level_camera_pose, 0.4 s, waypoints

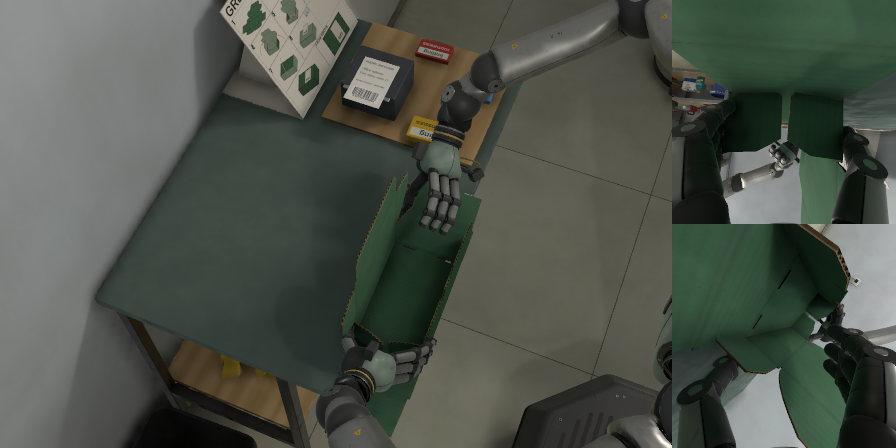R 80 1501 891, -36 45 -82, 46 -67 -58, 95, tips 0 -58 145, 23 56 146, 0 55 147, -23 55 147. L 16 1524 659, 34 57 75, -91 0 41, 126, tips 0 74 144, 23 -63 147, 0 -72 145, -23 -74 145. Base. Camera 2371, -4 86 51, 100 5 0
R520875473464545418546433442095t500500500i500500500m500500500r500500500 L504881415534557575409500541126t500500500i500500500m500500500r500500500 B500500500

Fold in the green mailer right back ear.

R524875458454549426526428436094t500501500 L504882415533558575408501540114t500485504i500511502m500508502r500505502 B500499500
